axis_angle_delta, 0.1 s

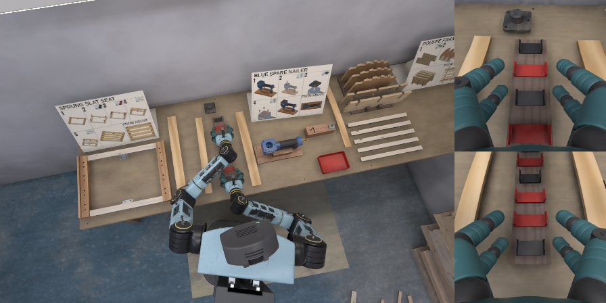R 399 89 73, 75 24 -61, 31 -95 0, 57, tips 19 -37 131, 19 37 131, -19 37 131, -19 -37 131. L 638 166 73, 77 25 -58, 31 -95 0, 58, tips 19 37 131, 19 -37 131, -19 -37 131, -19 37 131. Base. Camera 77 79 1400, 32 3 -95, 11 -99 1

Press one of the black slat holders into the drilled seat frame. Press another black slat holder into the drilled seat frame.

right position: -0.1 0.0 -2.3; rotation: 0.12 0.32 0.94 0.1; gripper: 5.8; thumb: 0.0 0.0 0.0; index: 0.0 0.0 0.0; middle: 0.0 0.0 0.0; ring: 0.0 0.0 0.0
left position: -0.1 -0.1 -2.6; rotation: -0.28 0.45 -0.84 0.1; gripper: 5.8; thumb: 0.0 -0.1 0.0; index: 0.0 0.0 0.0; middle: 0.0 0.0 0.0; ring: 0.0 0.0 0.0
base: 0.0 0.0 0.0
